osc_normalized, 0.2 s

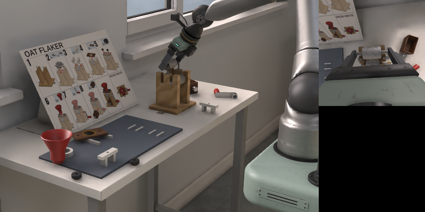R 620 -231 162, 57 0 -82, 0 -100 0, 94. Camera -352 1343 647, 51 -79 -33, -84 -55 1

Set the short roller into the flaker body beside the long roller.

[-0.001, 0.001, -0.017, 0.000, 0.000, 0.000, -0.55]
